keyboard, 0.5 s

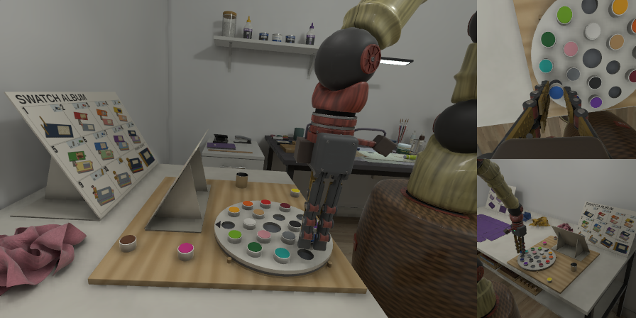R 145 223 345, 0 100 1, 7 -1 100, 26. Base. Camera 299, 2 28 96, 100 -8 0

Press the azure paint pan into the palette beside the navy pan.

> d1 f4 s1 x9
